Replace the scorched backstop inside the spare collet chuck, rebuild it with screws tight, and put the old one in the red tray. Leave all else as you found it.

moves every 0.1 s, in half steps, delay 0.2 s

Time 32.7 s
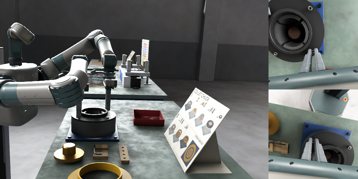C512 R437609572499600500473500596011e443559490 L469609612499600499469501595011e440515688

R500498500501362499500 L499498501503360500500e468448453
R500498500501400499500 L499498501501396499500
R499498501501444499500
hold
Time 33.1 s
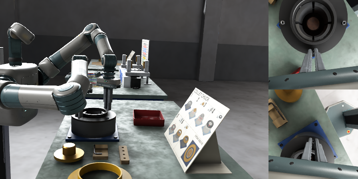C512 R438609572499600500411499545011e445566492 L469609612499600500409500540011e434506682

hold
R499498501499500499500 L500500503500498500500
hold
R499498501499522499510e491470490 L499500501500520500510e518524516
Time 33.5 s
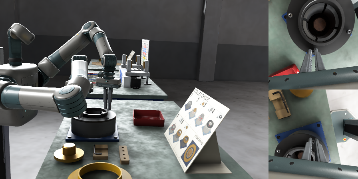C512 R438609572500600500405499531011e446568492 L469609612500600500403500526011e432503679

R499498501500564500500e484446480 L499500501500564500500
R499498501500606500500 L499500501500608500500
R497498500500634500500e484450485 L499498501500634500500
R497498500500644500500 L499498501500642500500
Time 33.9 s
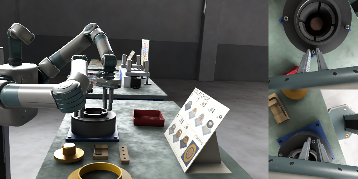C512 R438609572500600500413500550021e445564491 L469610612499600500411500545021e434506681

R499498499500646500500e484458485 L499498501500646500500
R499498501501646499500 L499498501500646500500
R499498501500648500500 L499498501500646500500e529558522
R497498500500648500500 L499498501500646500500
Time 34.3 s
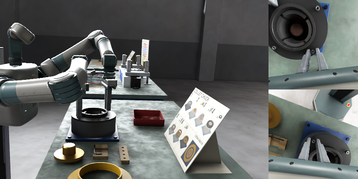C512 R438609572500600500479500598021e442555489 L469609612500600500474500597021e440516688

R497498500500648500500e483460491 L497498500500648500500e525550515
R497498500501644499500 L497498500500644500500
R499498499501638499500 L497498500500638500500e519542509
R499498499501634499500e489478497 L497500500500634500500
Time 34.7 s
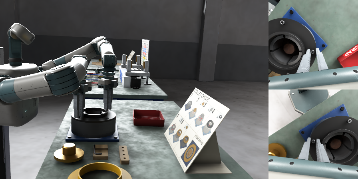C512 R438609572500600500562500579021e440548488 L469609613500600500557500582021e445525692

R499498501500636500500 L500500500500636500500
R497498500500640500500 L500500500500640500500e518542505
R499498501500644500500 L500498500500644500500
R497498500500646500500 L497498500500646500500e515538505
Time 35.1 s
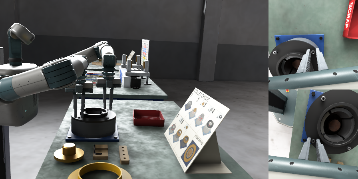C512 R438609572500600500600500509021e437542488 L469609612500600500599500515021e448532694

R497498500501648499500 L497498500500648500500
R497498500501646499500e479454503 L497498500500646500500e513536502
R499498499500640500500 L497498500500640500500
R497498500500634500500 L497498500500634500500e508526500
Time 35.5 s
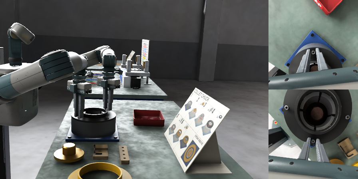C512 R438609572500600500571500430021e435536488 L469609612500600500575500434021e450539695

R499498501500636500500 L497500500499636499500e506518500
R499498501499640499500 L499500501500640500500
R499498499500644500500e477450513 L497498500500644500500e508528500
R497498500500644500500 L499498499500644500500
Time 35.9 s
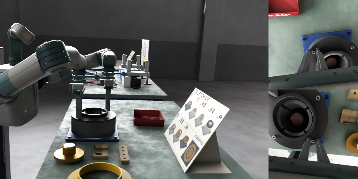C512 R438609572500600500498500400021e431528489 L469609612500600500504500400021e452543695

R497498500500612500500 L500498500500612500500
R497498500500564500479 L499498499500564500479
R499498501500492500500 L499498501500492500500e499496501
R500498500500426500500 L500500503500426500500e493480501
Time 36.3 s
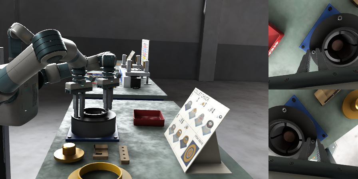C512 R437609572500600500430500429021e427519491 L469609612500600500434500425021e453548695

R499498499499382499500 L500500503500380500500
R499498499500362500500e525550485 L500500503501360499500
R499498499500356500500 L500500503501354499500
R499498499500354500500 L500500503501354499500e489464497
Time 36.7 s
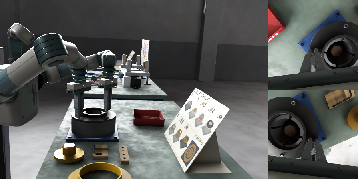C512 R438609572500600500463500407011e428522490 L468609612500600499468499405011e452546696

R499498499500356500500 L500500503501354499500
R499498499500356500500e521550494 L500500503503354500500
R499498499500356500500 L500500503503352500500
R499498499500352500500 L500500503503350500500e486460491
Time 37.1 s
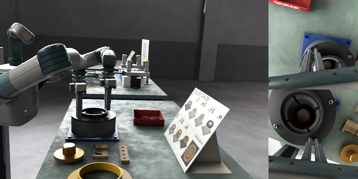C512 R438609572500600500546500411011e432531488 L468609612500600499550499413011e451541695

R499498499500350500500 L500500503501348499500
R499498499500350500500e518546499 L500500503501346499500e483456491
R499498499500350500500 L498500504501346499500
R499498499500350500500 L498500504501346501500e482454487
